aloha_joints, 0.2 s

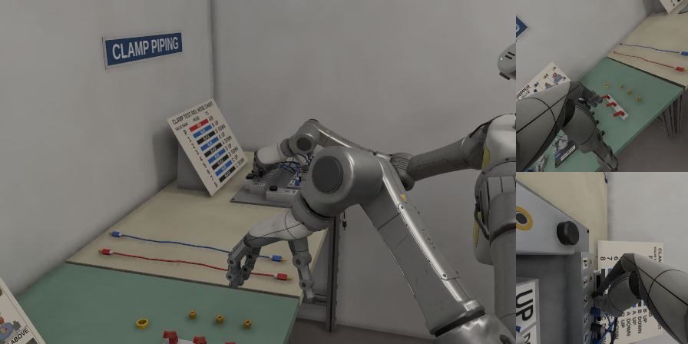R joints 47 35 -11 76 -153 59 138, 845 -310 922, 52 -51 -69, 73 68 5, 0, tips 17 39 134, 18 61 135, 7 49 68, -11 47 60. L joints -12 70 48 135 81 -96 27, 402 529 1052, 0 0 -100, -100 0 0, 104, tips 9 10 133, 25 -112 135, 7 -113 135, -11 -113 131. Torso joints 649. Base. Camera 120 1146 1469, 43 -85 -32, -89 -45 -1
[-0.214, 1.225, 0.837, 2.355, 1.418, -1.678, 0.470, 1.00, 0.009, 0.010, 0.133, 0.025, -0.112, 0.135, 0.007, -0.113, 0.135, -0.011, -0.113, 0.131, 0.814, 0.614, -0.185, 1.324, -2.667, 1.033, 2.408, 0.00, 0.017, 0.039, 0.134, 0.018, 0.061, 0.135, 0.007, 0.049, 0.068, -0.011, 0.047, 0.060, 0.649, 0.000, 0.000, 0.000]

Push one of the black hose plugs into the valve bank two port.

[-0.211, 1.229, 0.830, 2.352, 1.416, -1.676, 0.473, 1.00, 0.009, 0.010, 0.133, 0.025, -0.112, 0.135, 0.007, -0.113, 0.135, -0.011, -0.113, 0.131, 0.805, 0.606, -0.188, 1.303, -2.668, 1.011, 2.400, 0.00, 0.023, 0.074, 0.117, 0.024, 0.027, 0.116, 0.007, 0.049, 0.068, -0.011, 0.047, 0.060, 0.649, 0.000, 0.000, 0.000]
